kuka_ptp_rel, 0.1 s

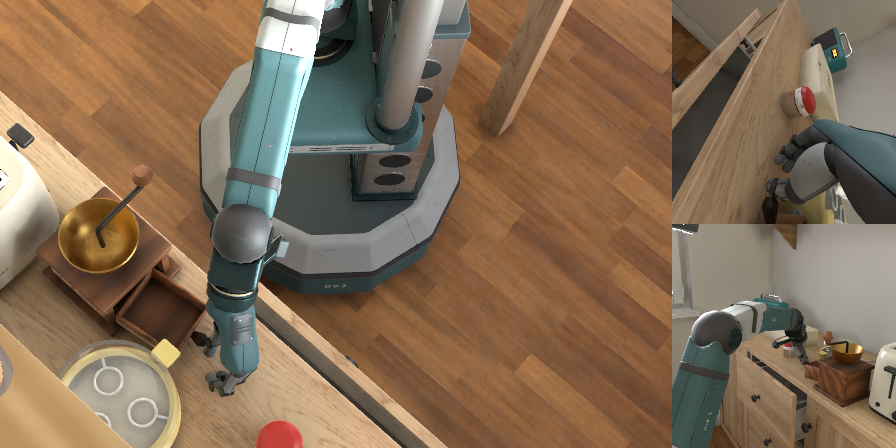R joints -75 22 81 38 -40, 240 612 864, 42 5 -91, -27 96 -7, 20, tips 15 29 124, 21 65 125, 4 64 125. Torso joints 322. Camera 202 972 2379, -9 -34 -93, -100 6 7

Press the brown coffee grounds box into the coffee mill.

PTP_REL {A1 0.23, A2 -0.76, A3 -0.44, A4 0.97, A5 4.44}
GRIP(28.2)
